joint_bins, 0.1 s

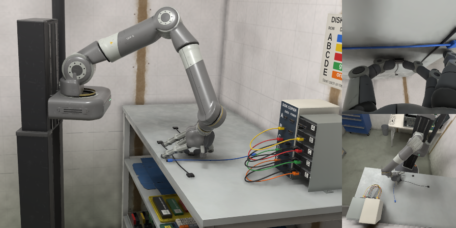R joints -5 56 -30 101 31 89 85, 515 -9 13, -21 61 -76, -98 -18 12, 16, tips 0 -21 158, 30 114 165, 0 19 160, -30 106 171. Torso joints 773. Base. Camera 432 -1663 613, 0 97 -26, 100 2 5

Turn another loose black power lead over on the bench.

122 121 123 133 127 124 133 2 128 128 128 128 126 129 128 128 128 128 130 126 128 128 128 128
